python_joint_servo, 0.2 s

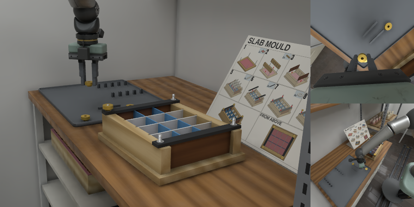R joints -8 42 31 96 -27 49 1, 519 270 114, 1 0 -100, 76 -65 0, 27. Torso joints 584. Base. Camera 128 -878 400, 46 84 -29, 88 -48 2
arm.servo_j([-0.131, 0.731, 0.538, 1.681, -0.474, 0.856, 0.011])
arm.gripper.move(0.027)
torso.move(0.584)
base.move(0.000, 0.000, 0.000)

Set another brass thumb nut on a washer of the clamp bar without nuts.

arm.servo_j([-0.005, 0.656, 0.601, 1.739, -0.455, 0.890, -0.189])
arm.gripper.move(0.000)
